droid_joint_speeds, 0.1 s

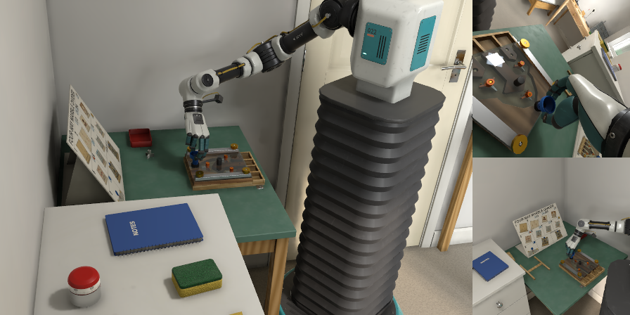R joints -3 50 90 84 -67 -82, 383 -423 84, 18 -6 -98, 34 94 0, 35, tips 16 20 124, 24 71 126, 6 70 125, -10 43 56, -22 42 51. Torso joints 452. Base. Camera 1473 763 978, -64 -59 -49, -70 71 6

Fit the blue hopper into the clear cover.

[0.00, 0.00, 0.00, 0.00, 0.00, 0.00, 0.79, 0.000, 0.000, 0.000, 0.000, 0.000, 0.000, 0.000, 0.000, 0.000, 0.000, 0.000, 0.000, 0.000, 0.000, 0.000, 0.000, 0.000, 0.000, 0.00]
